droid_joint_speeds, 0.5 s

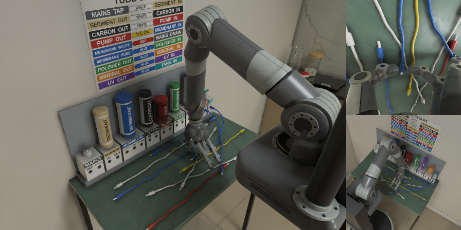R joints -10 59 -18 110 -133 -28 -32, 504 -44 885, -11 0 -99, -99 0 11, 20, tips 0 -23 158, 30 121 160, 0 21 160, -30 125 157. Torso joints 970. Base. Camera -139 623 1715, 65 -53 -55, -63 -78 0

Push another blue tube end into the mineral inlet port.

[0.03, 0.04, 0.04, 0.03, 0.02, 0.08, -0.07, 0.87, 0.000, 0.000, 0.000, 0.000, 0.000, 0.000, 0.000, 0.000, 0.000, 0.000, 0.000, 0.000, 0.000, 0.000, 0.000, 0.000]
